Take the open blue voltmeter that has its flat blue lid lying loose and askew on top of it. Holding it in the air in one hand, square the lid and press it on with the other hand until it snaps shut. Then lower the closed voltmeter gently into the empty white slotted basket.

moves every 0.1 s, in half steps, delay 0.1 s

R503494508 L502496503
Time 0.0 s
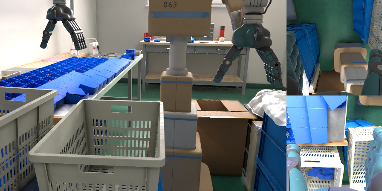C515 R405526584500600500599500488156t500404681i543593684m514593684r486593684l457593684e404441666 L594543486501600500401501512157t500597680i543407683m514407683r486407683l457407683e612496565

R501500509 L502504503
R501514509e497546500 L502518503e494510495
R503530508e499560498 L502534503e494528495
R502538506e499568498 L502542503e495538493
R501532504e498558497 L502534503e495534493
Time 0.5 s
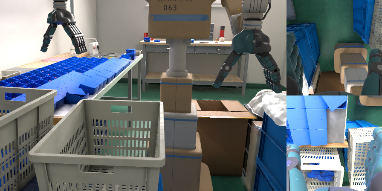C515 R405531584500600500599500488156t500404681i543593684m514593684r486593684l457593684e404446666 L594549486501600500401501512157t500597680i543407683m514407683r486407683l457407683e612500565

R502518506e499542498 L502520503e495520493
hold
hold
hold
hold
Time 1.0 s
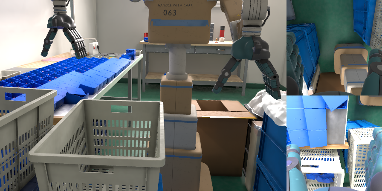C515 R405535584500600500599500488156t500404681i543593684m514593684r486593684l457593684e404450665 L594553486501600500401501512157t500597680i543407683m514407683r486407683l457407683e612506565

hold
hold
R505496507499500498500
R510498507498500497500
R517500507497502492500
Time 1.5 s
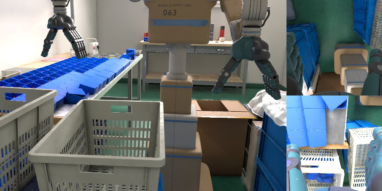C515 R406536584501600500599499488156t500404681i543593684m514593684r486593684l457593684e404451666 L593553486501600500401501512157t500597680i543407683m514407683r486407683l457407683e612506565

R525502507496504488500
R532504507496506483500
R538506505493506480500
R544506503494508477500
R547504501494512475500
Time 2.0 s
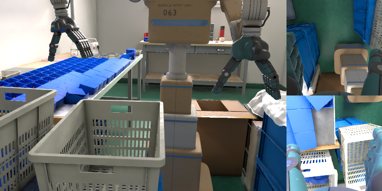C515 R414539583515599496597485484156t500404681i543593684m514593684r486593684l457593684e404449666 L593553486501600500401501512157t500597680i543407683m514407683r486407683l457407683e612506565

R550502498492514471500
R553498494488518469500
R552494490487522468500
R547490486488526467500
R539488482488530467500
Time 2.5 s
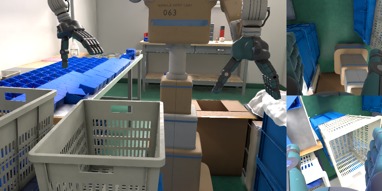C515 R427540579539590483586457471156t500404681i543593684m514593684r486593684l457593684e404448668 L594553486501600500401501512157t500597680i543407683m514407683r486407683l457407683e612506565

R531486478488536467500
R519484474490540468500
R503484470488546469500
R488488469489552471500
R469492473494556475500
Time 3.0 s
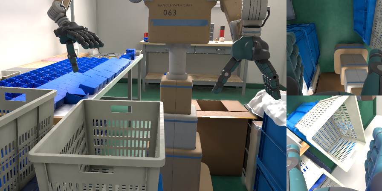C515 R432538570552573456554432450156t500404681i543593684m514593684r486593684l457593684e405448671 L593553486501600500401501512157t500597680i543407683m514407683r486407683l457407683e612506565

R450498479497562478500
R432508487499564481500
R422512494501566484500
R428506492499562488500
R450492482497552495500
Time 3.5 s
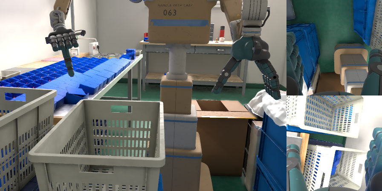C515 R414541563531564430504425434156t500404681i543593684m514593684r486593684l457593684e405447674 L593553486501600500401501512157t500597680i543407683m514407683r486407683l457407683e612506565

R473480475494544499500
R487478478497540500500
R493488493503538500500
R489502513511536502500e499504498
R480522534519532509500e500522510 L502496503
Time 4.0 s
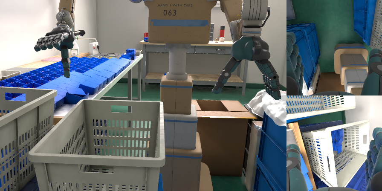C515 R406541557502563423477425438156t500404681i543593684m514593684r486593684l457593684e405447674 L594553486501600500401501512157t500597680i543407683m514407683r486407683l457407683e612506565

R470542558526526516500e500538520
R468550572528518519500e500546524
R475548575533514518500e503550525
R490550579535510514500
R504550581537504510500
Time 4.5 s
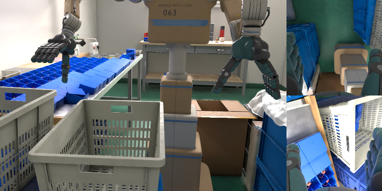C515 R398554572479579443473439426156t500404681i543593684m514593684r486593684l457593684e406456679 L593553486501600500401501512157t500597680i543407683m514407683r486407683l457407683e612506565

R512546582539500506500
R521540578538498502500
R528536573536496499500
R533530570535494497500
R537524565531492495500
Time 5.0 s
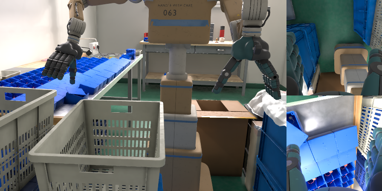C515 R403568593476593472476466409156t500404681i543593684m514593684r486593684l457593684e407468685 L594553486501600500401501512157t500597680i543407683m514407683r486407683l457407683e612506565

R536520558527490493500
R534516552527490493500
R533510546524490493500
R530506538519492492500
R525504531515494494500
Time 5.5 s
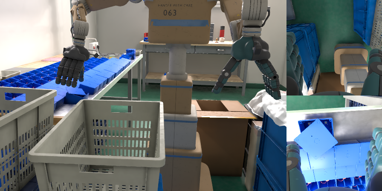C515 R412574607484599494484491402156t500404681i543593684m514593684r486593684l457593684e410477687 L594553486501600500401501512157t500597680i543407683m514407683r486407683l457407683e612506565

R520502525512494496500
R517498520509496496500
R509496513505498497500
hold
hold
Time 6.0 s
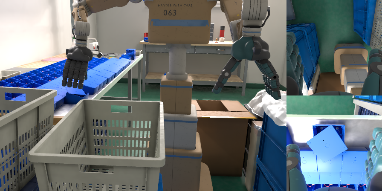C515 R416575612488599501488500401156t500404681i543593684m514593684r486593684l457593684e411480688 L594553486501600500401501512157t500597680i543407683m514407683r486407683l457407683e612506565

hold
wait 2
R502494503
R503492505
hold
hold
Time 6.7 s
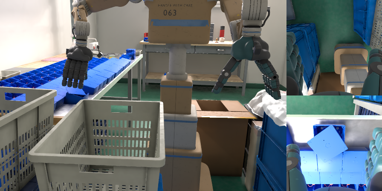C515 R416574612488599501487500401156t500404681i543593684m514593684r486593684l457593684e411479688 L594553486501600500401501512157t500597680i543407683m514407683r486407683l457407683e612506565

hold
R505506507t500504500i500495500m500495500r500495500l500495500
R509520509500498503500
R510534510t500504500
R508544511498498501500t500504500i500496500m500496500r500496500l500496500
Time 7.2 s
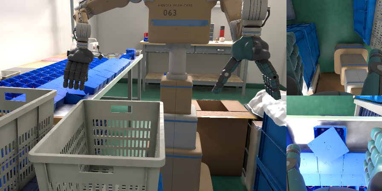C515 R417578613487599501488500401155t500407681i543589684m514589684r486589684l457589684e412484690 L594553486501600500401501512157t500597680i543407683m514407683r486407683l457407683e612506565

R504548509i500496500m500496500r500496500l500496500
R502548506t500503500i500496500m500496500r500496500l500496500
R500542503t500503500i500496500m500496500r500496500l500496500
R500534503t500503500i500496500m500496500r500496500l500496500
R498526501t500503499i500496499m500496499r500496499l500496499
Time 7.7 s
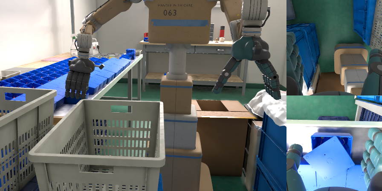C515 R417591614488599501489500401144t500412681i543583684m514583684r486583684l457583684e423502694 L594553486501600500401501512157t500597680i543407683m514407683r486407683l457407683e612506565

R498522501t500503499i500496499m500496499r500496499l500496499
R498516501t500503499i500496500m500496500r500496500l500496500
R500510503t500504499i500495500m500495500r500495500l500495500
R500506503t500504499i500494500m500494500r500494500l500494500
R500504503t500505500
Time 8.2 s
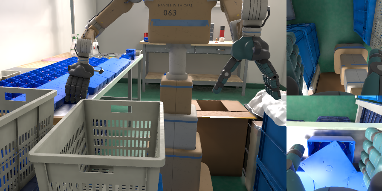C515 R417597614488599501489500401133t500417680i543576683m514576683r486576683l457576683e427509694 L594553486501600500401501512157t500597680i543407683m514407683r486407683l457407683e612506565

R501500502t500505500i500495500m500495500r500495500l500495500
R501500502t500505500i500494500m500494500r500494500l500494500
Rt500505500i500494500m500494500r500494500l500494500
R501498502t500505500i500494500m500494500r500494500l500494500
Rt500505500i500494500m500494500r500494500l500494500
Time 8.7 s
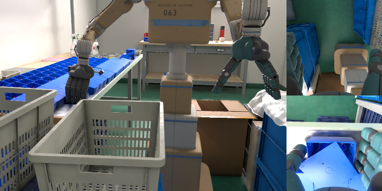C515 R416598614487599501489499401118t500424680i543568683m514568683r486568683l457568683e428510694 L594553486501600500401501512157t500597680i543407683m514407683r486407683l457407683e612506565

Rt500505500i500494500m500494500r500494500l500494500
Rt500505500i500494500m500494500r500494500l500494500
Rt500505500i500494500m500494500r500494500l500494500
Rt500506500i500494500m500494500r500494500l500501500
Rt500500501i500494500m500494500r500494500
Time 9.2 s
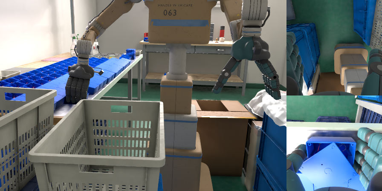C515 R416598614487599501489499401104t500429680i543559683m514559683r486559683l457559683e428510694 L594553486501600500401501512157t500597680i543407683m514407683r486407683l457407683e612506565

Rt500499500i500495500m500495500r500495500
Ri500495500m500495500r500495500l500504500
Ri500495500m500495500r500495500
Ri500495500m500495500r500495500
Ri500495500m500495500r500495500
Ri500495500m500495500r500495500
Ri500495500m500495500r500495500
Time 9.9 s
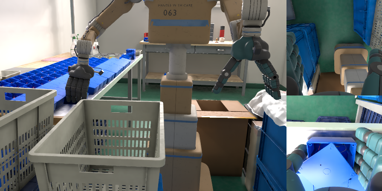C515 R416598614487599501489499401101t500428680i543555683m514555683r486555683l457555683e428510694 L594553486501600500401501512157t500597680i543407683m514407683r486407683l457407683e612506565

Ri500495500m500495500r500495500
Rt500506501i500498500m500498500r500498500l500498500
Rt500521501i500492500m500492500r500492500l500493500
Rt500534499i500487499m500487499r500487499l500487499
Rt500536498i500486499m500485499r500486499l500485499
Rt500536496i500484498m500483498r500483498l500483498 Lt500497500i500503500m500503500r500503500l500503500
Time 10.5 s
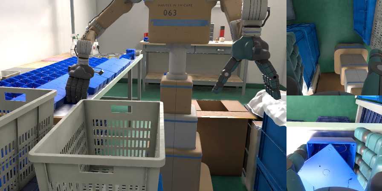C515 R416598614487599501489499401094t500434681i543553684m514553684r486553684l457553684e428510694 L594553486501600500401501512157t500597680i543407683m514407683r486407683l457407683e612506565

R507486503i500483498m500482498r500482498l500482498 L501500502497504502500t500491500i500509500m500509500r500509500l500509500
R513474501 L503502500495510503500t500488500i500512500m500512500r500512500l500512500
R518458497501498502500t500535497 L503506500492518506500t500489500i500511500m500511500r500511500l500511500
R520444490501494502500 L500508497490526510500t500490500i500511500m500511500r500511500l500511500
R515434472498484501500 L499512496485532510500t500490499i500511500m500511500r500511500l500511500
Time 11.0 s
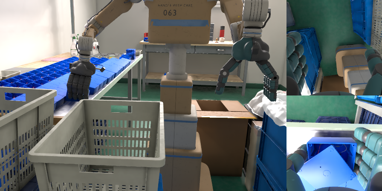C515 R418594614487599501489499401093t500434680i543553683m514553683r486553683l457553683e427508694 L593554486498600497402499519142t500586681i543418684m514418684r486418684l457418684e613508566

R506434449498472501500 L502512496484534512500t500490500i500511500m500511500r500511500l500511500
R494440423500460500500 L500510497483536510500t500490500i500511500m500511500r500511500l500511500
R486448402500448500500 L500508497481538508500t500490500i500504500m500504500r500504500l500504500
R487452389498442501500 L497508500480538510500t500492500i500504500m500504500r500504500l500504500
R492454383497440502500 L498504501480536510500t500497500i500503500m500503500r500503500l500503500
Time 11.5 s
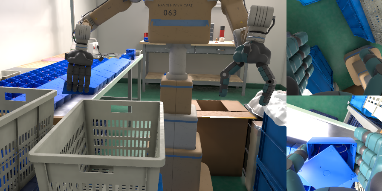C515 R418577594488599496525499403093t500434680i543553683m514553683r486553683l457553683e419503682 L592558484485598484416496554113t500572681i543433684m514433684r486433684l457433684e619515572

R504454382497438502500 L501500504479536508500t500497500
R512456383497438502500 L501498504477536506500i500501500m500501500r500501500l500501500
R523458385497440502500 L499498506476536505500t500486500i500505500m500505500r500505500l500505500
R533460385497440502500 L496496508476534505500t500498500i500501500m500501500r500501500l500501500
R545460387496440501500 L495494511475534503500t500490500i500505500m500505500r500505500l500505500
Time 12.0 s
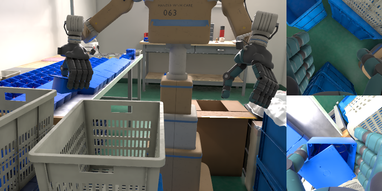C515 R421567562493599488574497432093t500434680i543553683m514553683r486553683l457553683e422514655 L591559484472592471440506579102t500564681i543437684m514437684r486437684l457437684e626522580

R553460388496440501500 L498492511472534503500t500504500i500499500m500499500r500499500l500499500
R560462395496440501500 L498490514472534503500
R569462397494440502500 L496488515474532501500
R578464403494440502500 L494486516473532500500t500503499
R586466407496442501500 L494484516473532500500
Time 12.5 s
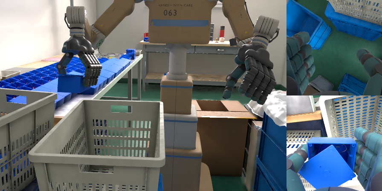C515 R436558532502599484598496483093t500434680i543553683m514553683r486553683l457553683e436520624 L589557487460583460467528590103t500566681i543437684m514437684r486437684l457437684e632528589

R591468418497442500500 L495482521470532499500
R599468425496442501500 L495478523470530499500
R604470433496444501500 L494478526472530498500
R608470438496444498500 L494476526469530498500
R613472444498444497500 L493476527468528496500
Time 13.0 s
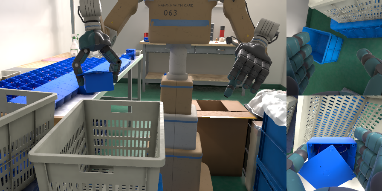C515 R462551511511598487593495537093t500434680i543553683m514553683r486553683l457553683e455517599 L587552492449572452495553585104t500567680i543437684m514437684r486437684l457437684e638532599

R614474453497444500500 L492474530468526496500
R619474459497444500500 L489470533468526496500
R620476468499444498500 L490470534468526496500
R624478478498446497500 L490468537467526494500
R624480485498446497500 L488468538464526494500
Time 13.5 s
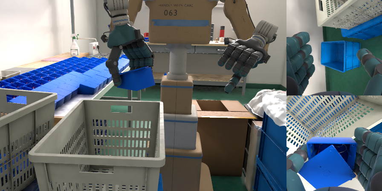C515 R494545499518598495561493579093t500434680i543553683m514553683r486553683l457553683e476508582 L584545500439558446517576563104t500567680i543437684m514437684r486437684l457437684e644535610

R625482492499446498500 L487464541464524494500
R623482500499446498500 L487464541465522496500
R625484509499446498500 L484466539467520494500
R619486516499448498500 L478472531469518495500
R602490518500456497500 L466484514476514497500
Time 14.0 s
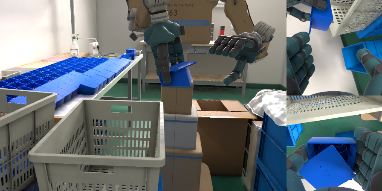C515 R529542497519598505514492599093t500434680i543553683m514553683r486553683l457553683e498497574 L581536510431544443532590530104t500567680i543437684m514437684r486437684l457437684e649537621

R580492519500464497500 L459498497483510497500
R552494514498476497500 L449510480490506497500
R529494509498486497500 L445516468
R510496507 L448520466
L456518470
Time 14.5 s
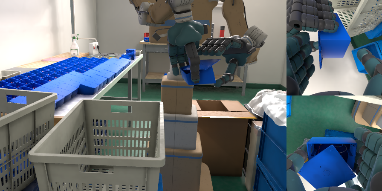C515 R545541500518598510488492599093t500434680i543553683m514553683r486553683l457553683e510490573 L569538505428539443536592517104t500567680i543437684m514437684r486437684l457437684e636541620

L468514479
L478508486i500499500
L485502493
L490500497
L493500500
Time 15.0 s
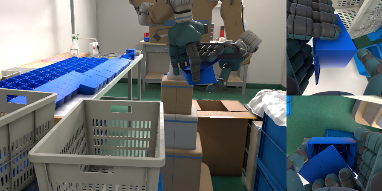C515 R546541500519598510488492599093t500434680i543553683m514553683r486553683l457553683e510491573 L562542500427539443535592517104t500567680i543437684m514437684r486437684l457437684e627542616

L496498501
Li500498499
R499494506
hold
L500500503
L500504503499500498500
L501508504499502498500
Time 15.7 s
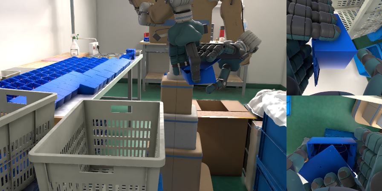C515 R546541500519598510488492599093t500434680i543553683m514553683r486553683l457553683e510491573 L562542500427539443535592517105t500567680i543436684m514436684r486436684l457436684e626542615

L501506504
L501506504i500499500
L501506504500502500500i500499500
L501506504i500500499
L502506503i500500499
